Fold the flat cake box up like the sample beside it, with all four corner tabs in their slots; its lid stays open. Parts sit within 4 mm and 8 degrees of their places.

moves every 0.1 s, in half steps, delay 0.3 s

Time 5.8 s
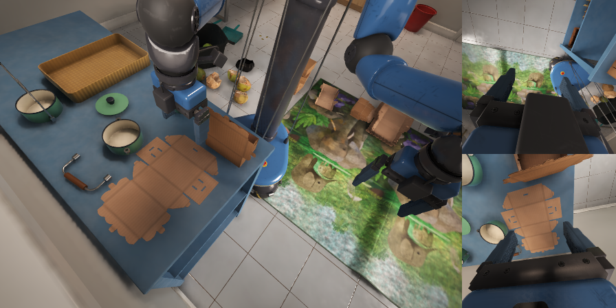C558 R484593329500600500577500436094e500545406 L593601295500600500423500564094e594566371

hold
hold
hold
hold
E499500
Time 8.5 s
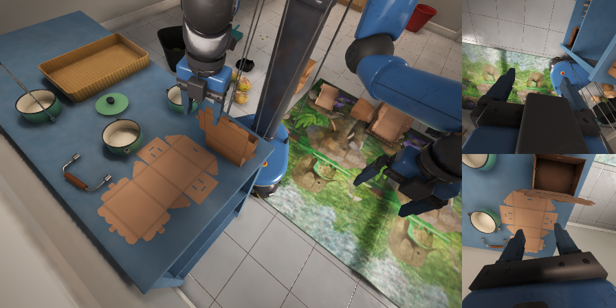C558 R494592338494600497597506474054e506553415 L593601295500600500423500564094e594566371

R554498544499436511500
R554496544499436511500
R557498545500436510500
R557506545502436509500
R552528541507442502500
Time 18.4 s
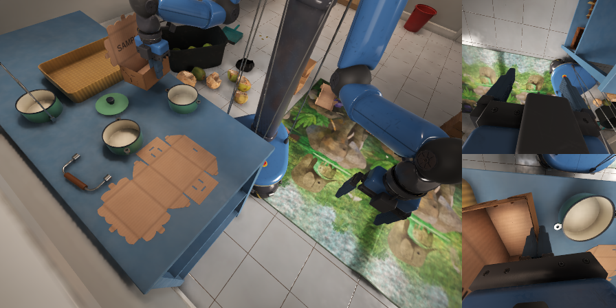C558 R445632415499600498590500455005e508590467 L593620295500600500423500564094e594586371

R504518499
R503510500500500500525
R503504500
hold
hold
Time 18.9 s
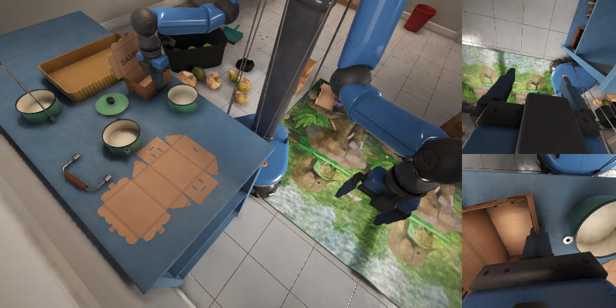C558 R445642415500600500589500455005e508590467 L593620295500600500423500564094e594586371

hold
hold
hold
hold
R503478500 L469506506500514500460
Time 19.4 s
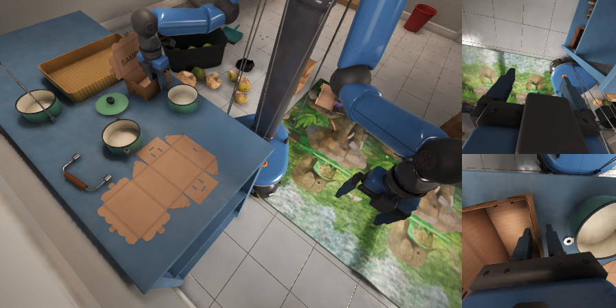C558 R445642415500600500589500455030e508590467 L593620295500600500423500564094e594586371

R503454500 L434508513500528500460
R502438499 L409510520500536500460
R502434496 L395510521500542500500
R506446478495496504500 L390512521501544502500
R511464456492488506500 L391512523500544503460
R518484425495468504500 L391512523500546503466
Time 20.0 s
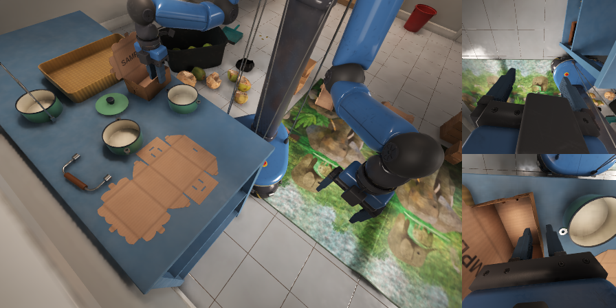C558 R445631415500600500589500455030e507590466 L577621298501600500439501579086e591586373

R522498400500448503500 L391512523501546502500
R523504389501438502500 L390512521501544502500
R522506387501434502500 L389512520501544502500
R523506389501434502500 L390512521501546502500
R524506390501434502500 L391510523500546503500
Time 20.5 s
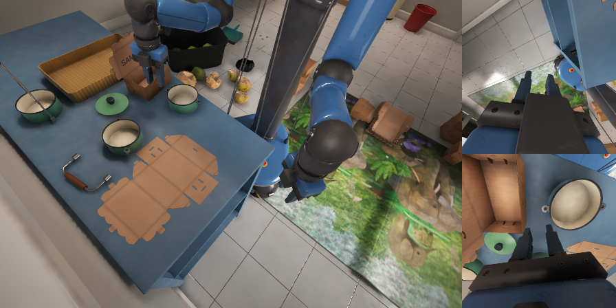C558 R449625397498600496598502482030e502589459 L547624305501600500478500598030e582586375

R523506389501434502500 L391510523500544503500
R521508390501434502500 L391510523501544502500
R520512391501434502500 L393516522501544502500
R516520397501438502500 L397524521500544503500
R503538422503454500500 L417536521498540501500
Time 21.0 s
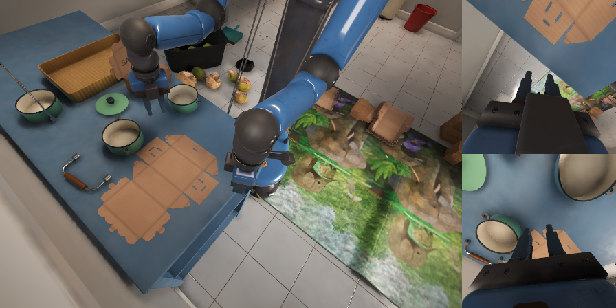C558 R455626366498600497590503544030e495584439 L516627311500600500521500598030e570583371

R491554452503470498500 L442546517498534501500
R489550476502482499500 L464544512501524502500
R491536489500490500500 L480532507501516502500
R496522495 L492518503500508503500
R499510498500498500500 L498508501498504501500
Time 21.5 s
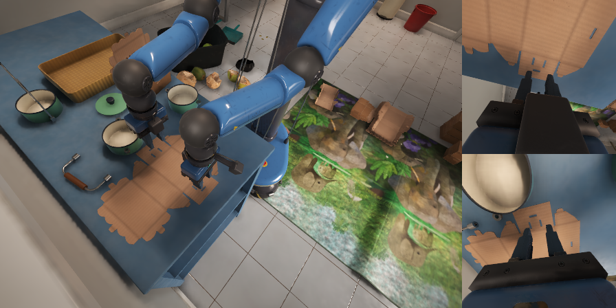C558 R455636344500600500562500579030e489571417 L492637316501600500556499583030e555575367

hold
R501502502
hold
hold
hold
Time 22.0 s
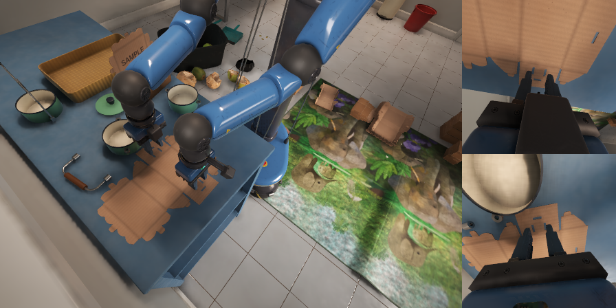C558 R454639344500600500560500580030e488569416 L490640317500600500560500580030e554575367

hold
R504500502 L506500501
hold
L506502501
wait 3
R503512500 L503514500
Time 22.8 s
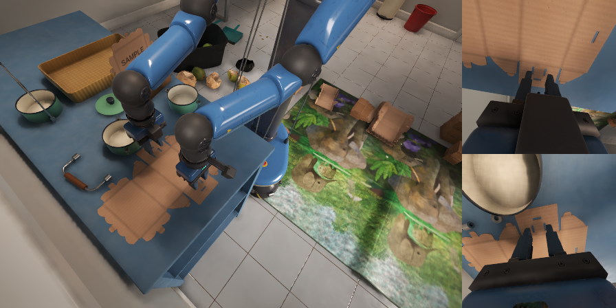C558 R454639344500600500560500580030e488569416 L491640317500600500560500580030e554575367

R503526500 L503526500
R503530500 L504530499501498502500
R503528500 L504526499
R503518500498498501500 L504518499
R503510500 L504510502
R506506505 L509508505
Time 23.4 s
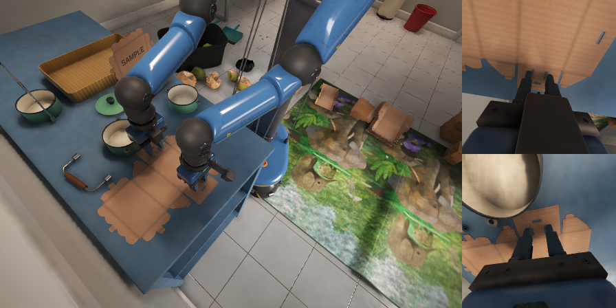C558 R454644344500600501560499580030e488569415 L491644317500600500559500580030e554575367

R513506510 L516508511500500500500
R525506519 L527508519
R536506528 L539508528
R543506530500498500500 L546508533
R544506531 L547508535500498500500
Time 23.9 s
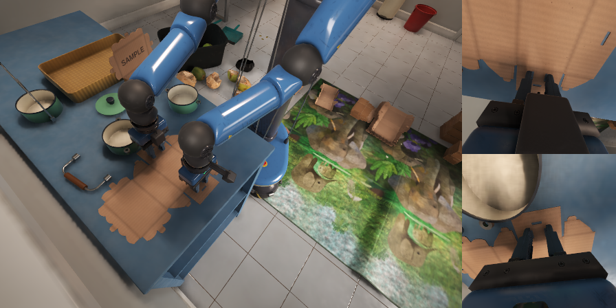C558 R455646344500600500559501581030e488569416 L491646317499600500559500581030e555575368

R542506531 L543508533
R539506528 L542510531
R534506524 L535510526503498500500
R527506519502498499500 L531510521
R520506513 L524508515
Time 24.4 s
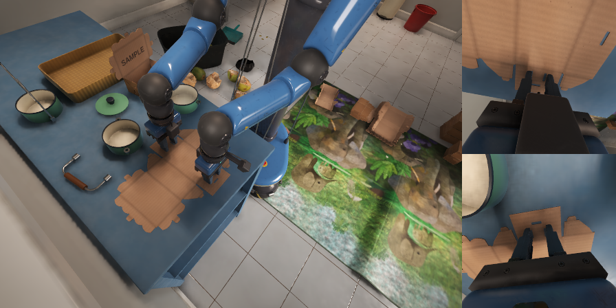C558 R465646352500600499559501581030e495578426 L501646325499600499559501581030e565583376

R512506506 L515510509
R508506504
L508508504
hold
R504506502
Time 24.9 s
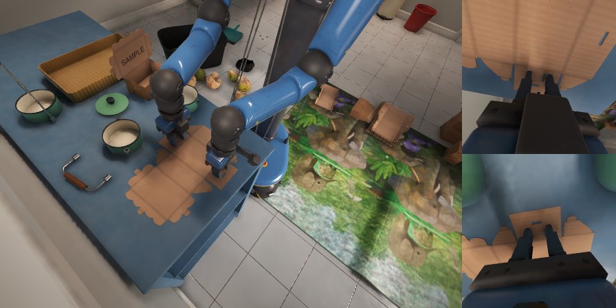C558 R470646356500600500558500582030e498581431 L507646329499600500558500581030e571585381

R504504502 L507506502
R502488503 L508490501
R495472506 L512474496
R476472518500502500500 L525476480
R460488530 L543488467500502500500
R452498537500502500500 L550496459
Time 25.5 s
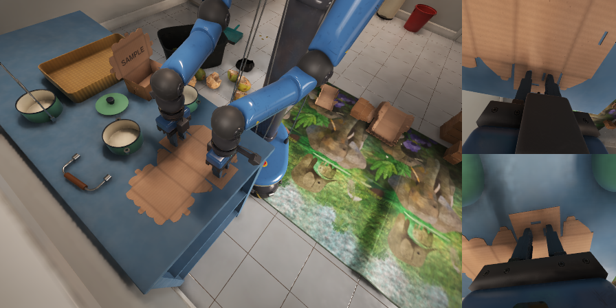C558 R470644356500600500558500582030e498581432 L507644329499600500558500581030e571586381

R451502535500502500500 L545502460500502500500
R464512525500502500500 L532514470
R482522516 L519524483499502498500
R495524506 L510524493
R501520502 L504518499
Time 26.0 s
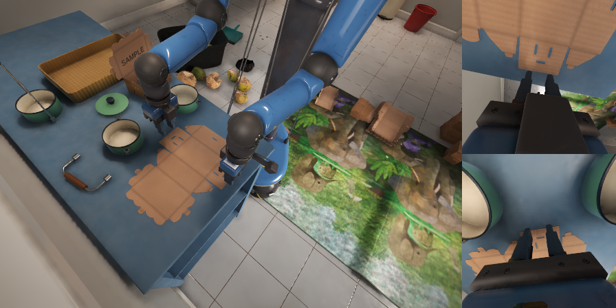C558 R458642364501600500559500580030e495583437 L518642320499600501559500581030e574586379

R504512499 L503514500
R504508499 L501510502
hold
hold
R510504497 L498504507
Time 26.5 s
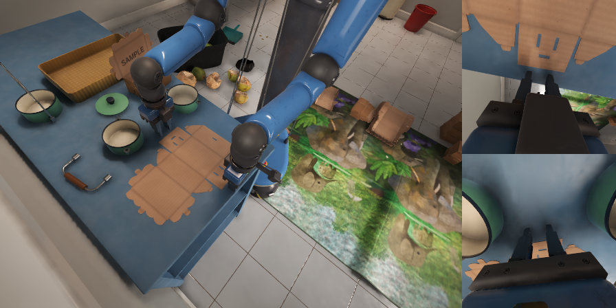C558 R456646366501600500560500580030e494583437 L519646319500600500560500580030e574586378

R518502494 L493504513
R518502491500500500500 L491504515
R514502492 L491504512501500502500
R511502494 L493504508
R512502493 L492502509
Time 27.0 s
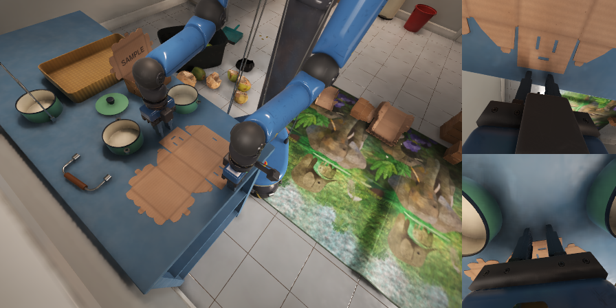C558 R458646365500600500560500580030e495583437 L518646320500600500560500580030e574586379

R512500493 L492500509
R512496493 L492498509
R512490493 L490492507
R512486493 L492486506
R514484492496500495500 L492484506505500506500
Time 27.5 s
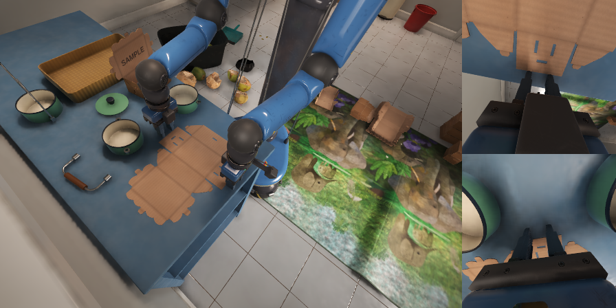C558 R459646365499600501560500580030e495583436 L518646321501600499560500580030e574586379

R514484492495500494500 L493486508506500508500
R505486496495500494500 L498486501
R504486499496500495500 L501486502504500505500
R504486499498500497500 L500486503504500505500
R504488499498500497500 L501488502502500503500
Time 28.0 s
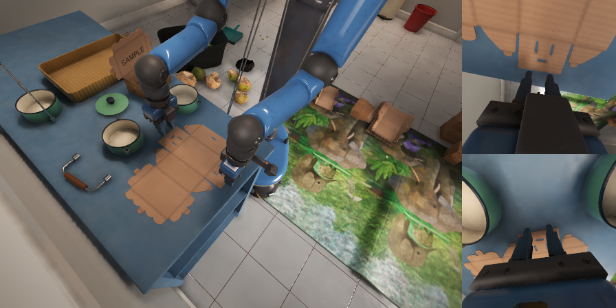C558 R460642364501600499560500580030e495583437 L516642322499600501560500580030e574586379

R495492506501500502500 L510492493499500498500
R485498514506500508500 L520500487495500494500
R487510513 L519512488495500494500
R495520506 L511520494
R500520503 L506520498
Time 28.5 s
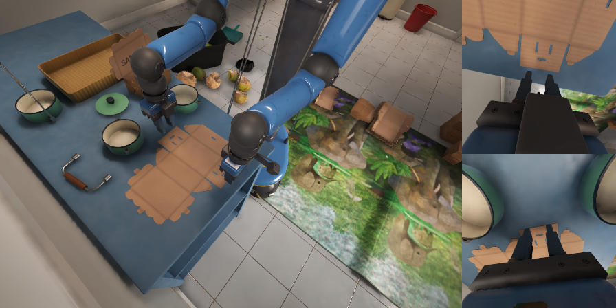C558 R459639364502600498560500580030e495583437 L517639321498600502560500580030e574586379

R501514502 L504514499
R503508500 L503508500
L503504500
hold
hold
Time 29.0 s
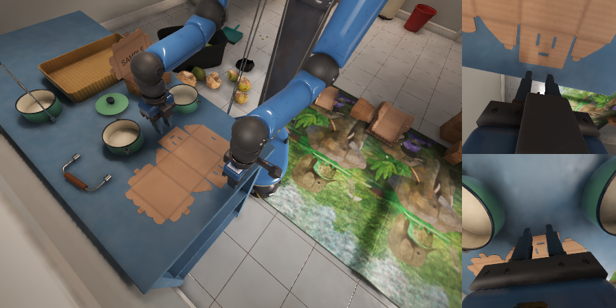C558 R457643366501600500560500580030e495583437 L519643320500600500560500580030e575586379

R497510500 L503510500
R494516502 L501518502500498500500
R494516502501498502500 L502518503
R497512502 L503512500
R498506501 L503508500
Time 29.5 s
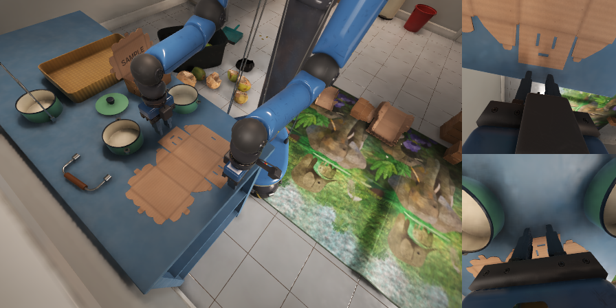C558 R456645366501600500560500580030e495583437 L518645320500600500559500581030e575586379

R500504500 L503504500
hold
hold
R508504497500500500500 L495504504
R512502493 L489504506
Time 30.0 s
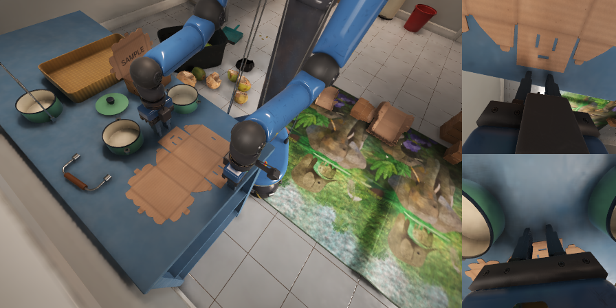C558 R456646366500600500559500581030e494583437 L519646320500600500559500581030e575586379

R515502491 L489504509
R514502492 L490504507
R512502493 L493504508
R512502493 L492502506
R514500492 L490500507
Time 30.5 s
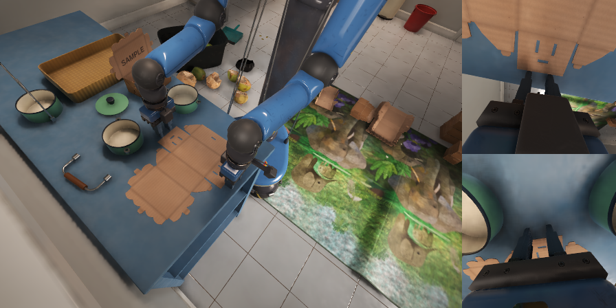C558 R457646365500600500559500581030e495583436 L517646321501600500559500581030e574586379

R514496492 L490498507
R514490492 L492492509
R514486492 L493486508
R514484492495500494500 L493484508503500508500
R514484492494500492500 L493486508506500508500
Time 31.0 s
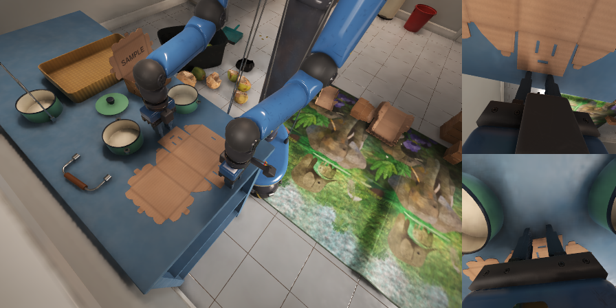C558 R457646365498600502559500581030e495583436 L516646321502600499559500581030e573586379

R511486494495500494500 L494488505506500508500
R509488495495500494500 L494488505505500506500
R509488495 L495488504504500505500
R508488497498500497500 L498488504504500505500
R498492504501500502500 L509492495500500500500
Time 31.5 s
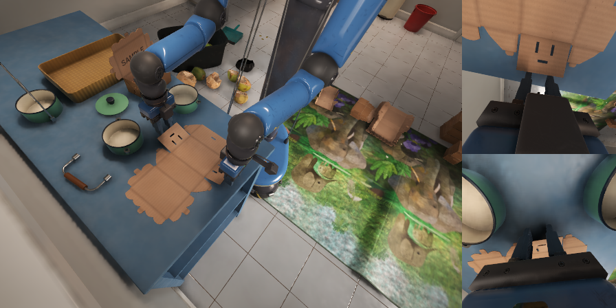C558 R458641364502600498559500581030e495583436 L515641322498600502559500581030e574586379

R487500513505500506500 L520500487495500494500
R487510513 L519510488
R493518508 L511520494499500498500
R500518503501500502500 L506520498
R501514502 L503514498
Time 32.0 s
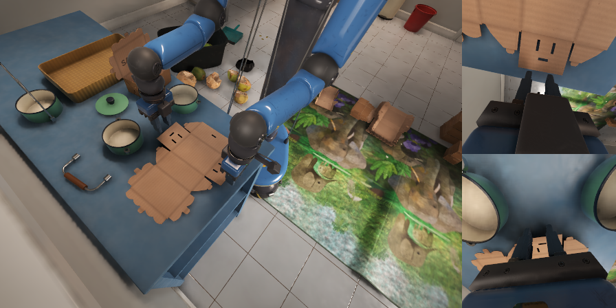C558 R457639365501600500559500581030e495583436 L517639321499600501559500581030e574586379

R503508500 L504508499
R503504500 L503504500
hold
L503502500
hold
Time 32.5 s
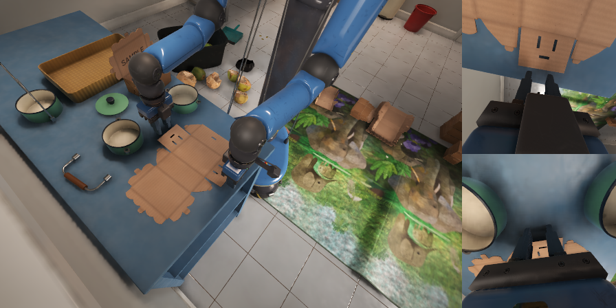C558 R456643366500600500559500581030e494583437 L518643320500600501559500581030e574586379

hold
R507508500 L500508503
R510512497 L498514504
R512510496 L498510504
R510502497499502498500 L498502504
R509496498495502494500 L498496504505502506500
R508490497491500489500 L498490504510502513500
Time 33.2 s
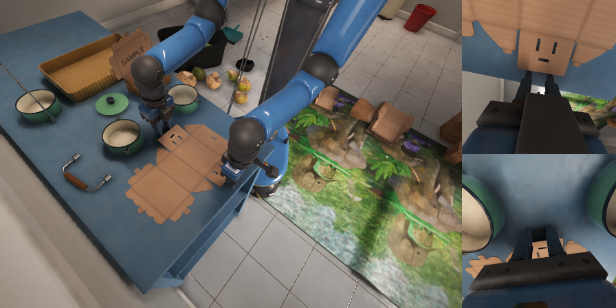C558 R457645365500600500559500581030e495583436 L517645321500600501559500581030e574586379

R511484494488498484500 L495484506511500517500
R514478492487500483500 L490480510511500517500
R519474488490500487500 L487476513510500513500
R522474486495500494500 L484476515506500508500
R525478483495500494500 L481480517506500508500
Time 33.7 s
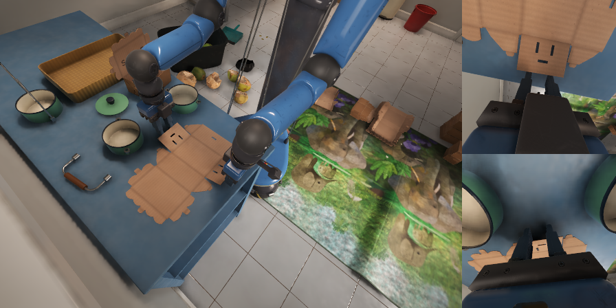C558 R459641364511599492559500580030e494583438 L515641322489599508559500581030e576586379

R524482482493500490500 L478482517507500510500
R527486482491500489500 L478488517509500511500
R528490481491500489500 L476492518509500511500
R530498480494500492500 L476498521507500510500
R531504478496500495500 L476504521505500506500
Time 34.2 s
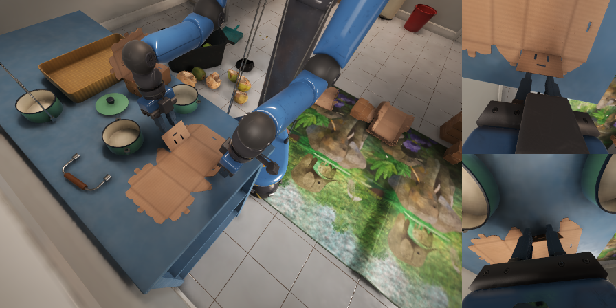C558 R464636360518597487559500581030e494583438 L510635326482597513559500581030e575586379

R531508478496500495500 L476510521504500505500
R530512480495500494500 L473512521505500506500
R531516481495500494500 L475516520505500506500
R529520482496500495500 L478520517502500506500
R525524483 L481524517
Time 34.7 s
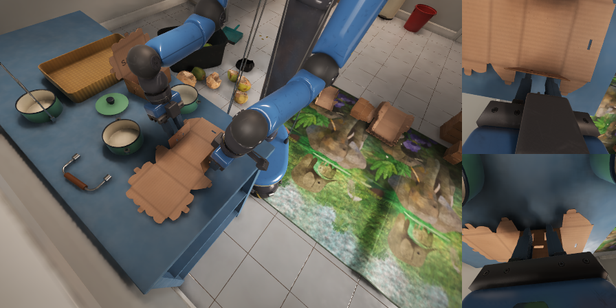C558 R472636354526595481559500581030e495583436 L502636332474595519559500580030e574586379

R522524486 L484526515
R519522488 L487524513
R514520492 L490520510
R511516494 L495514506
R510514497 L498510504
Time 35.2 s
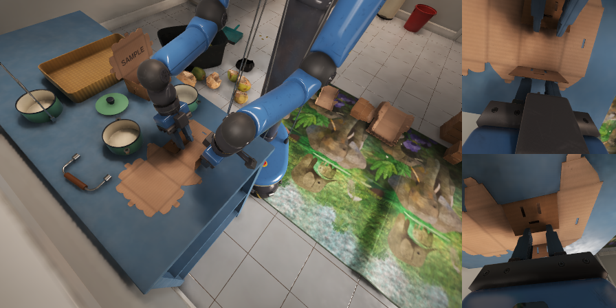C558 R478642349528594480559500581030e496582434 L496642337472594520559500580030e572586380

hold
R507512500 L504504499
R504498502502500503500 L508488497499500496500
R499482506505500506500 L512472493497500492500
R490460507510500513500 L514456489490500487500
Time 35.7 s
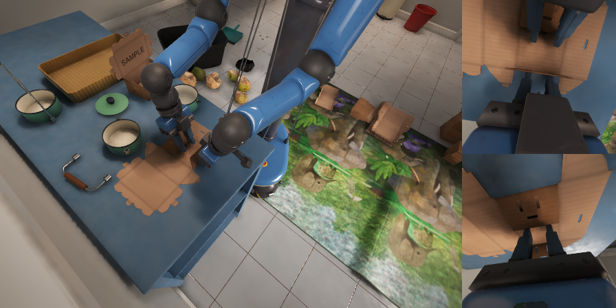C558 R479643349527594480559500581030e496582434 L495644338472594520559501581030e572586380

R484450515515500519500 L520450487485500481500
R479446519515500523500 L526446485483500478500
R475450524517500525470 L530450480485496477500
R476468528515500519500 L519470485491476482500
R481488535511500511500 L507492492497454490500
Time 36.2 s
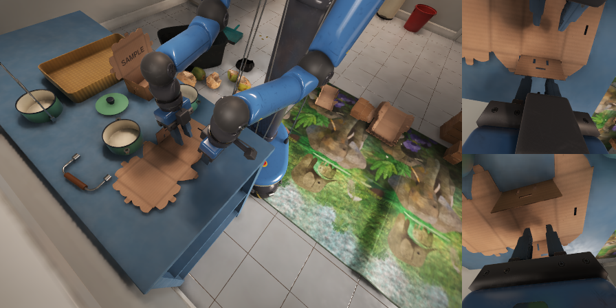C558 R476634351516598488559500581030e497582433 L498634335484598512559500581030e571585380

R482498542507500510500 L502500496499440496500
R481500547509500511500 L500500497500434497500
R485506549509500511500 L502500499500432497500
R492516549509500511500 L502500499502430496500
R500526543509500511500 L502500496502428496500
